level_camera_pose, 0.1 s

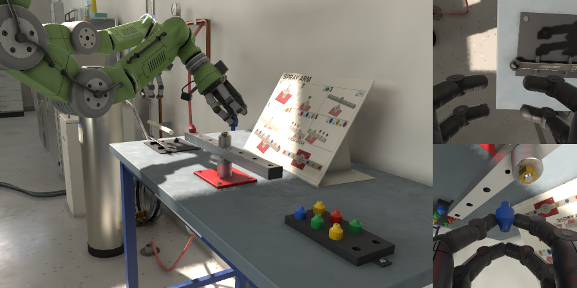R 56 152 941, 62 76 -19, 28 0 96, 15, tips 19 -15 145, 18 16 145, -18 5 141, -18 -5 141. L -244 170 1424, 0 100 -1, 50 -1 -87, 35, tips 19 25 130, 18 -25 131, -18 -25 130, -18 25 130. Base. Camera 328, 0 23 97, 100 -1 0
R514538485562576481528500596015t500500500i500500500m500500500r500500500 L439543606500600499550499413035t500500500i500500500m500500500r500500500 B500500500

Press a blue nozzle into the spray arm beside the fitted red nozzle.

R506538499562577482528500596000t499531481i500456470m500469477r500532477 L439543606500600499550499413034t500501501r500499500
